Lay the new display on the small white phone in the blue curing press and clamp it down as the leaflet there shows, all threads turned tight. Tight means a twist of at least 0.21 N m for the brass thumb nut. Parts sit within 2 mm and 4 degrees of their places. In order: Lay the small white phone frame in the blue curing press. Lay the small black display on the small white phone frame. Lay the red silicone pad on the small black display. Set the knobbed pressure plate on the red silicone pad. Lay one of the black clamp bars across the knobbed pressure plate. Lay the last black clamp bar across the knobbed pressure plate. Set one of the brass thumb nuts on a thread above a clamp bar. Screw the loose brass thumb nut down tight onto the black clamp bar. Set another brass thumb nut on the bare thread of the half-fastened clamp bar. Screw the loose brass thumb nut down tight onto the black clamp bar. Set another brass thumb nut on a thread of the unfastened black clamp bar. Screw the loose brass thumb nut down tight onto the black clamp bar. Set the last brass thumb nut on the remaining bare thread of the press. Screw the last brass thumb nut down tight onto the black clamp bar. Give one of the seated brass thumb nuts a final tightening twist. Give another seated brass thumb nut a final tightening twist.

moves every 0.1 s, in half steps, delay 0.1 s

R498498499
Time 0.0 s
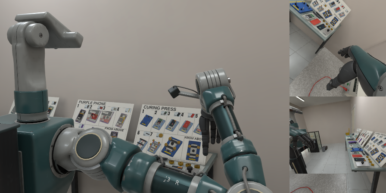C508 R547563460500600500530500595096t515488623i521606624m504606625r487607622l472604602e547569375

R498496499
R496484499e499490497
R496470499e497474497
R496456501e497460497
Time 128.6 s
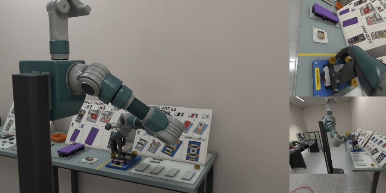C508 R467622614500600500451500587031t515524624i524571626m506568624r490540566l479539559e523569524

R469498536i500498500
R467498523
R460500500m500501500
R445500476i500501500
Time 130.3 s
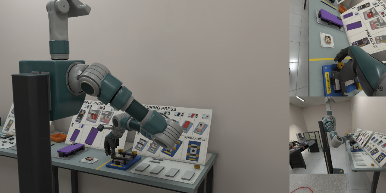C508 R458622607499600501451499587033t515524625i524570626m508574626r490540566l479539559e521572521

R558502529m498490497
R559502534m498487496
R537502529i499495499m499487496
R502500532i498491499m500500501
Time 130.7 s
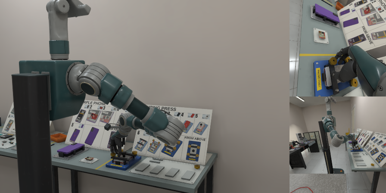C508 R467622613500600500451500587030t515524625i524573626m506564623r490540566l479539559e523569523

R477498539i499495499m500505502
R467498531i500499500m501506502
R467500512i500501500
R454500485
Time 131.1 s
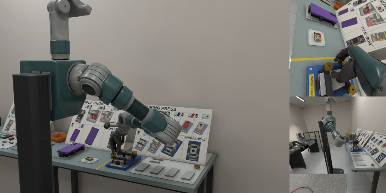C508 R462622619500600500451500587030t515524625i524569625m506569625r490540566l479539559e520572529

R441500468i500501500
R444500465
R458498468t512506500
R488498467t510510499
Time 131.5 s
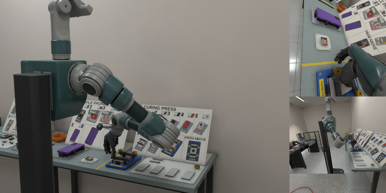C508 R454622613500600501451500587034t514521625i523570625m507570625r490540566l479539559e517576528

R515500459t503504499
R527502467t499500500
R530500486
R541500511
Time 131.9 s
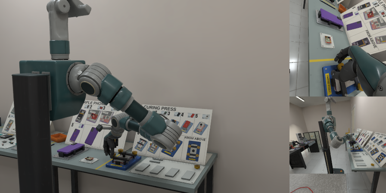C508 R457622607500600501451499587033t516524624i523570625m507574626r490540566l479539559e520573521

R560502530e523468505
R558504535t499500500m498491498
R537504529m498490497
R502502532i498491499m499498499
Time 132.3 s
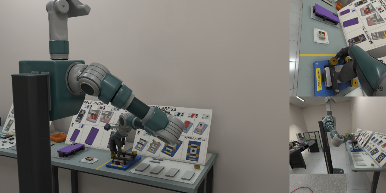C508 R467623613500600500451500587032t515524624i524573626m506569625r490540566l479539559e524568523

R477498539m500501500
R467498531i500499500
R467498512
R454498487i501501500
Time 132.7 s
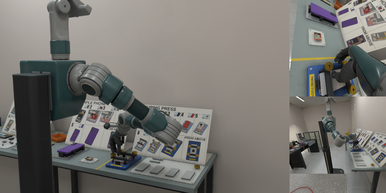C508 R462623619500600500451500587030t515524624i523569625m506569625r490540566l479539559e521572530

R441498468
R445500463t505501500i500501500
R459498466t513506500
R488498467t511510500
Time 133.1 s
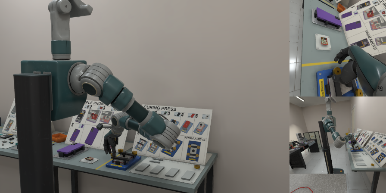C508 R454622612500600501451500587034t514521624i524570625m506569625r490540566l479539559e518575528

R515500461t503504500
R529502467t499500500
R530500486
R542500513t498499500
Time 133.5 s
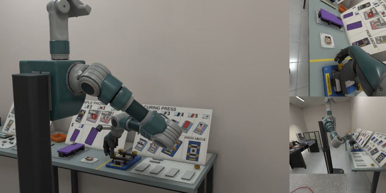C508 R457622607500600501451499587033t516524624i524570625m507574626r490540566l479539559e521572522

R559502532
R558502535m498492499
R537504529m499491498
R503502530i498492499m500498500
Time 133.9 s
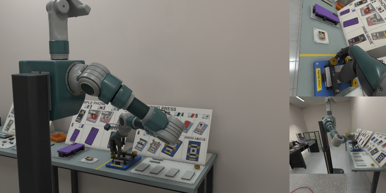C508 R467623613500600500451500587032t515524624i524573626m506569625r490540566l479539559e523569523

R477498539
R467498531i500499500m500502500
R467500512m500501500
R454500485
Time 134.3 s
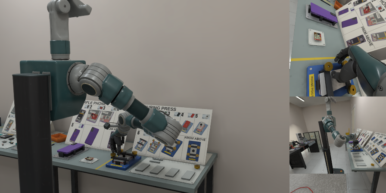C508 R462623619500600500451500587031t515524624i523569625m506570625r490540566l479539559e520572530

R441498468
R445498463
R458498468t512506500e497506489
R490498467t510510500
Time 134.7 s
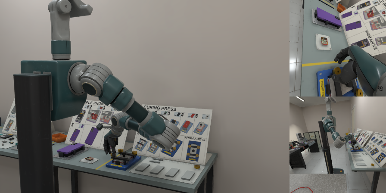C508 R454623612500600501451500587033t514521624i524569625m506570625r490540566l479539559e518575528

R515500461t503504500
R527502467t499500500
R530502486
R542500513
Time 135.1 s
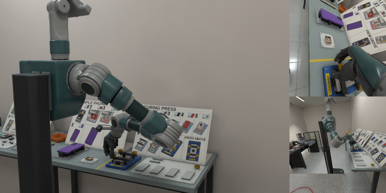C508 R457623607500600501451499587032t516524624i524569625m507574626r490540566l479539559e521572522

R559502532
R558502535m498491498
R537502529m498490498
R503500530i498492499m500498500
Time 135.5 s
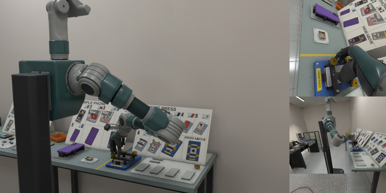C508 R467623613500600500451500587032t515524624i524573626m506568625r490540566l479539559e524568524

R477498539m500501500
R469498532i500499500
R467500512i500501500
R454500487
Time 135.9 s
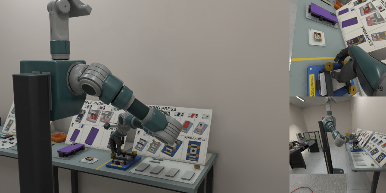C508 R462623619500600500451500587030t515524624i523569625m506569625r490540566l479539559e521571530

R441498468
R445498463
R459498466t512506501
R488500467t511511500
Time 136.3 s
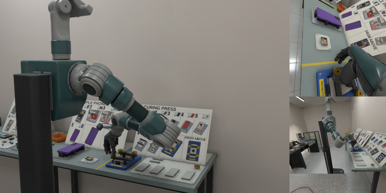C508 R454623612500600501451500587034t514521625i523570625m506569625r490540566l479539559e518575528

R515502461t503504500
R527502467t499500500
R530500485
R542500512
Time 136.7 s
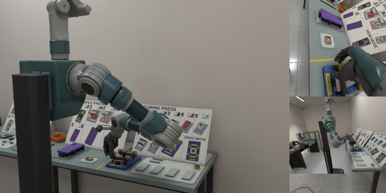C508 R457623607500600501451499587033t516524625i523570625m507574626r490540566l479539559e521572522

R559502532
R558502535m498491499
R536502526m499490498
R486502510i499492499m500498500
